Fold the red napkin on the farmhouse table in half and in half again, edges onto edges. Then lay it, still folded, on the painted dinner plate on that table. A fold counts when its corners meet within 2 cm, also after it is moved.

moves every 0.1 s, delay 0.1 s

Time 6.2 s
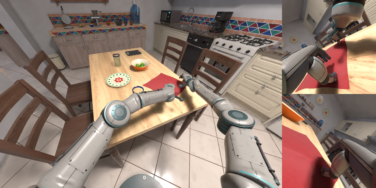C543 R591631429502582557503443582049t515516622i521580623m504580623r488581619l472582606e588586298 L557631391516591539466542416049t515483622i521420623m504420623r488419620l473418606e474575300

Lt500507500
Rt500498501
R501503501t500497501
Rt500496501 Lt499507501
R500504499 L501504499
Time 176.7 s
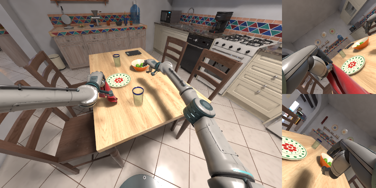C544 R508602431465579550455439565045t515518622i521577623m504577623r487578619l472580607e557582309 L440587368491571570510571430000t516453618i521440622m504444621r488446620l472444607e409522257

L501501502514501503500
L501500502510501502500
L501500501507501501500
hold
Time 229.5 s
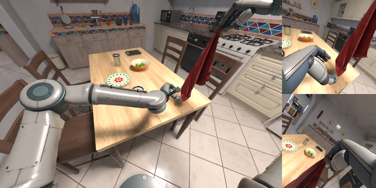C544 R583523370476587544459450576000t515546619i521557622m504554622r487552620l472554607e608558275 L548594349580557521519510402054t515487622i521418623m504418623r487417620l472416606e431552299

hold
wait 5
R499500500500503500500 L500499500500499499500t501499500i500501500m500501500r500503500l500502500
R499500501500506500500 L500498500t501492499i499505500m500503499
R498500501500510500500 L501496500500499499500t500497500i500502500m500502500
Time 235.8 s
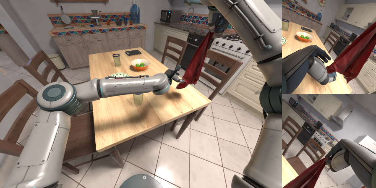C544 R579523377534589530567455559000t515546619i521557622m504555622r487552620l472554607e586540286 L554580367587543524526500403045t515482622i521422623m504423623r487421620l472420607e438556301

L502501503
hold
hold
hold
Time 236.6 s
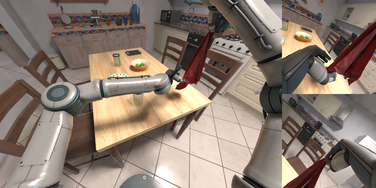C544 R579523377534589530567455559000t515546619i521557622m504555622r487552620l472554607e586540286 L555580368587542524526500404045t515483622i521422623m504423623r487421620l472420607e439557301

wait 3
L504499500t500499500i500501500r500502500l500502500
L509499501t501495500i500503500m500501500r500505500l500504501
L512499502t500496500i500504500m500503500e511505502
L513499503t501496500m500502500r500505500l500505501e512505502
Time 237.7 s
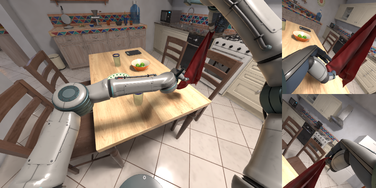C544 R579523377534589530567455559000t515546619i521557622m504555622r487552620l472554607e586540286 L562580369587542524526500404034t515477622i521429623m504427623r487430620l472428608e447558302

L502499501t500497501m500504500
Lm500504500
Lt500496500i500502500m499500500
Lt500497500i500503500m500504500r500503500l500503500
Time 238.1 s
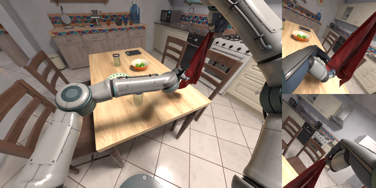C544 R579523377534589530567455559000t515546619i521557622m504555622r487552620l472554607e586540286 L563579369587542524526500404027t515473622i521432623m504431623r487431620l472429608e447558302

Lt500497499m500501500
Lt501492498i500505499m500502500
Lt500498499i500502499
Lt500495499i500504499m500501500r500503500l500504500
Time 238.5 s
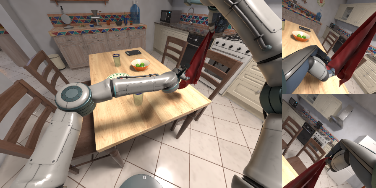C544 R579523377534589530567455559000t515546619i521557622m504555622r487552620l472554607e586540286 L563579369587542524526500404017t516467621i521437623m504433622r487434620l472432608e447558302

Lt499501501i500501500m500504500
hold
Lt500499500i500498500m500501500
Lt500500501i500499500m500502500
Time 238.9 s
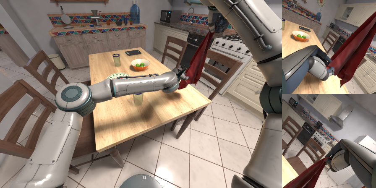C544 R579523377534589530567455559000t515546619i521557622m504555622r487552620l472554607e586540286 L563579369587542524526500404014t515467621i521438622m504437622r488437620l472436608e447558302

Lt500496499i499500500m500501500
Lt501492497i500504499m500502499
Lt500501500i500501500m500501500
Lt500499500i500498500r500503500l500503500
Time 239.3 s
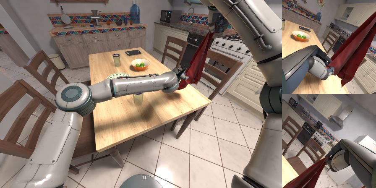C544 R579523377534589530567455559000t515546619i521557622m504555622r487552620l472554607e586540286 L563579369587542524526500404010t516463620i521438622m504438622r488437620l472436608e447558302

Lt499503502i500499501m500503501
hold
hold
Li500499500
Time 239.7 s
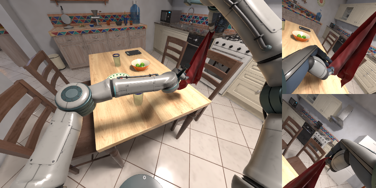C544 R579523377534589530567455559000t515546619i521557622m504555622r487552620l472554607e586540286 L563579369587542524526500404010t515464621i521438623m504440623r488440620l472439608e447558302

Lt501494498i500502499m500502499
Lt500497500i500505499m500503500r500503500l500503500
Li500503499
Li501500500
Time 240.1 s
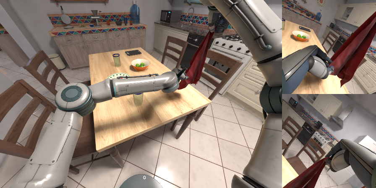C544 R579523377534589530567455559000t515546619i521557622m504555622r487552620l472554607e586540286 L563579369587542524526500404004t515461621i521442622m504444623r488442620l472441608e447558302

Li500502500
Lt500497499i500501500m500502500r500505500l500504499
Lt500496500i500504499m500505500r500506500l500503500
Li500504499
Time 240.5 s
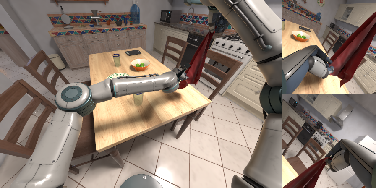C544 R579523377534589530567455559000t515546619i521557622m504555622r487552620l472554607e586540286 L563579369587542524526500404000t515459621i521443622m504446623r487446620l472444607e447558302

Lt500497501i500504499m500505500r500506499
Lt500496500i500504499m500505500l500504499
L498498498500500501500t500495500i500504499r500503500l500505499
L496495495500500503500t500494499i500505498
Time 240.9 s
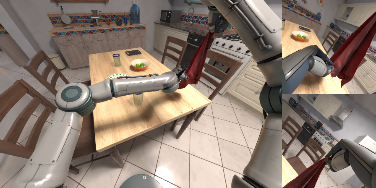C544 R579523377534589530567455559000t515546619i521557622m504555622r487552620l472554607e586540286 L563579369587543524526500404000t515459623i521446621m503450624r487452619l472448607e447557302

L493491492500500506500t500493499
L491489490499499508500t500494497i500502499m501504498
L492490491499499507500t501488495i499505499m501506497
L494493493500500505500t502483492i499508497m501507496
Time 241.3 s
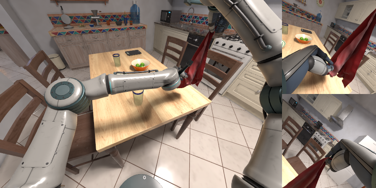C544 R579523377534589530567455559000t515546619i521557622m504555622r487552620l472554607e586540287 L559575365582551524527502404000t515458623i522447620m504450624r487452620l472450606e445550300

Lt502482491i499508497m501508496
Lt502482492
Lt502483492
hold
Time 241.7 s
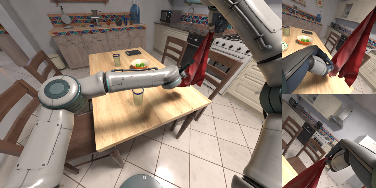C544 R579523377534589530567455559000t515546619i521557622m504555622r487552620l472554607e586540286 L559575364581553524527503404000t515457623i521447620m504450624r487452620l472450606e445549299

hold
hold
hold
hold
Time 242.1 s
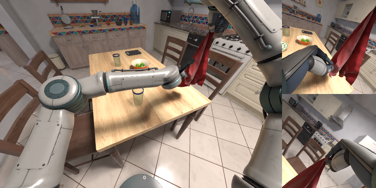C544 R579523377534589530567455559000t515546619i521557622m504555622r487552620l472554607e586540286 L559575364581553524527503404000t515457623i521447620m504450624r487452620l472450606e445549299

hold
hold
hold
hold
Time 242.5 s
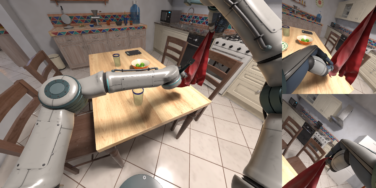C544 R579523377534589530567455559000t515546619i521557622m504555622r487552620l472554607e586540286 L559575364581553524527503404000t515457623i521447620m504450624r487452620l472450606e445549299

hold
hold
hold
hold
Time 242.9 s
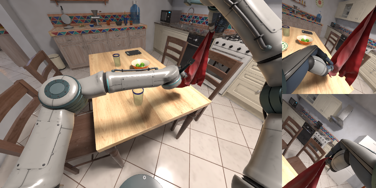C544 R579523377534589530567455559000t515546619i521557622m504555622r487552620l472554607e586540286 L559575364581553524527503404000t515457623i521447620m504450624r487452620l472450606e445549299

hold
L501501501m501507496
L502502502500500499500t501489495i499504499m500503498r500497500l500498500
L504505504500500497500t500505498i500492502m500491500r500489501l499489502
L505506506500500495500t500504499i500496501m500495498r500491500l499491502
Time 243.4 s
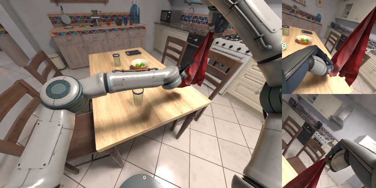C544 R579523377534589530567455559000t515546619i521557622m504555622r487552620l472554607e586540286 L560575365582551524527502404000t515458622i521446621m504448624r487449620l472446607e445551300

L506508507500500495500t500518500i500484502m500481499r500484500l501484501
L506508506500501495500t500507501i500494501m500494499r500494500l501495500
L506507506500501495500t500515500i500487501m500487500r500485500l502490500
L505505506500500496500t500510500i500491500m500490500r500489499l501490499
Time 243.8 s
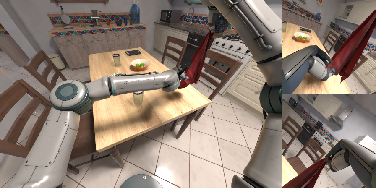C544 R579523377534589530567455559000t515546619i521557622m504555622r487552620l472554607e586540286 L562578368586545523526500403021t515470622i521434623m504435623r487435620l472434608e447556301

L505506504500500497500m500491500r500492499l500490499
L505505503r500496499
L505506502
L506505501r500499500l500499500
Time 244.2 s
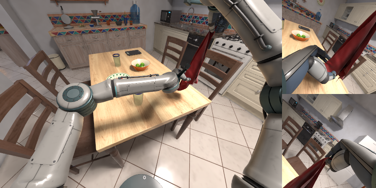C544 R579523377534589530567455559000t515546619i521557622m504555622r487552620l472554607e586540286 L565581370588542523526500403038t515479622i521426623m504426623r487426619l472424608e449558302

L505505501
L504504502
hold
L501501500
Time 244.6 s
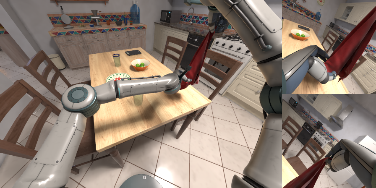C544 R579523377534589530567455559000t515546619i521557622m504555622r487552620l472554607e586540286 L566582370588542523526500403038t515479622i521426623m504426623r487425619l472424607e451559302

hold
hold
hold
hold
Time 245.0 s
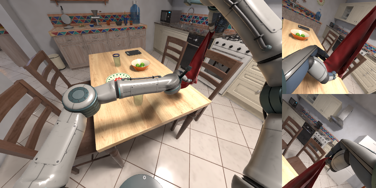C544 R579523377534589530567455559000t515546619i521557622m504555622r487552620l472554607e586540286 L567583370587542523526500403038t515479622i521426623m504426623r487425619l472424607e451559302

hold
hold
hold
hold
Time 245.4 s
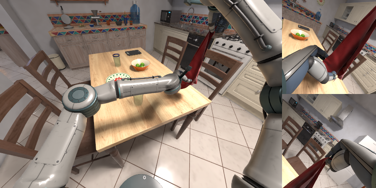C544 R579523377534589530567455559000t515546619i521557622m504555622r487552620l472554607e586540286 L567583370588542523526500403038t515479622i521426623m504426623r487425619l472424607e451559302

hold
hold
hold
hold
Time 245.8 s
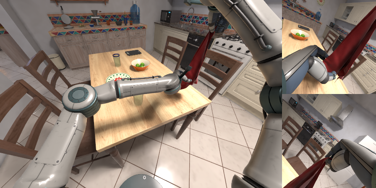C544 R579523377534589530567455559000t515546619i521557622m504555622r487552620l472554607e586540286 L566583370588542523526500403038t515479622i521426623m504426623r487425619l472424607e451559302

hold
hold
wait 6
L499499500t500498500r500503500l500503500
L498499501t500493499i499503500m500502500r500506500l500505500
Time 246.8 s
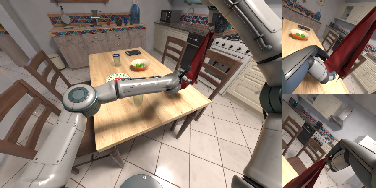C544 R579523377534589530567455559000t515546619i521557622m504555622r487552620l472554607e586540286 L566583370588542523526500403038t515479622i521426623m504426623r487426619l472424607e451559302

L497499502t500495500i500504500m500505500r500505500l500505500
L497499502t500496500r500505500l500506500
L498499501t500497500i500504500m500505500r500504500
L498499500t500497500i500504500m500505500
